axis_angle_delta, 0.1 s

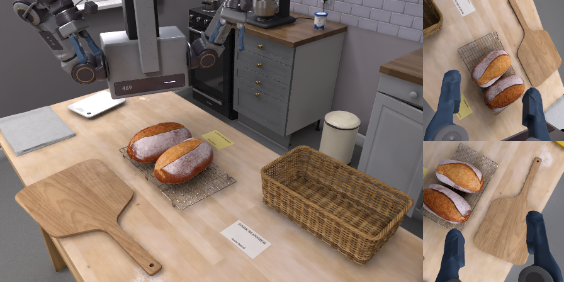R 355 -195 457, 31 34 -89, 88 -46 13, 72. L 387 183 456, 33 -38 -86, -38 -89 24, 72. Base. Camera 1376 -194 799, -80 27 -54, 32 95 -1

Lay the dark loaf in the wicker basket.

right position: 0.0 0.0 0.0
left position: 0.2 0.3 -0.4; rotation: -0.23 -0.67 -0.71 0.7; gripper: 5.0
